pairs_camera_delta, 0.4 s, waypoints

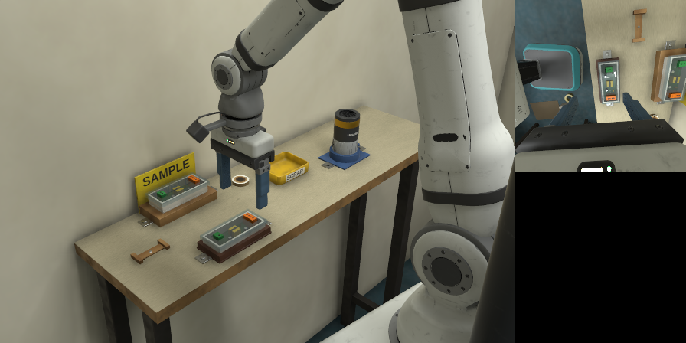R -25 34 1008, 1 87 50, -70 -35 62, 83. Base. Camera 654, -1 -87 -50

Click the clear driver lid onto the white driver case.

position x=+3 y=-3 z=-5 rotation rx=-0.1 ry=+0.1 rz=+0.0 | base forward=+0 left=+0 turn_left=+0.0
